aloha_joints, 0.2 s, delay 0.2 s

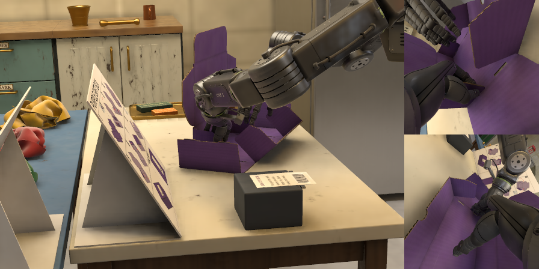R joints 42 30 -63 114 47 -65 -12, 432 11 92, 19 -4 -98, 21 98 0, 81, tips 13 -10 103, 18 89 104, 3 89 105, -11 90 102, -24 88 86. L joints 51 44 -74 91 84 -44 -61, 510 119 25, 27 0 -96, 1 100 0, 0, tips 14 -32 104, 18 -43 105, 3 -43 105, -11 -43 102, -24 -42 92. Torso joints 688. Base. Camera -104 1609 497, 39 -89 -26, -92 -39 -3
[0.883, 0.764, -1.291, 1.589, 1.474, -0.765, -1.064, 0.00, 0.014, -0.032, 0.104, 0.018, -0.043, 0.105, 0.003, -0.043, 0.105, -0.011, -0.043, 0.102, -0.024, -0.042, 0.092, 0.726, 0.519, -1.103, 1.986, 0.824, -1.135, -0.206, 1.00, 0.013, -0.010, 0.103, 0.018, 0.089, 0.104, 0.003, 0.089, 0.105, -0.011, 0.090, 0.102, -0.024, 0.088, 0.086, 0.688, 0.000, 0.000, 0.000]

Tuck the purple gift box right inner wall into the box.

[0.875, 0.757, -1.292, 1.568, 1.483, -0.761, -1.077, 0.00, 0.018, -0.049, 0.097, 0.017, -0.037, 0.103, 0.004, -0.038, 0.103, -0.010, -0.040, 0.101, -0.024, -0.039, 0.091, 0.563, 0.479, -1.233, 2.282, 0.429, -1.312, 0.066, 1.00, 0.013, -0.010, 0.104, 0.017, 0.089, 0.104, 0.003, 0.090, 0.106, -0.011, 0.089, 0.102, -0.023, 0.087, 0.086, 0.687, 0.000, 0.000, 0.000]
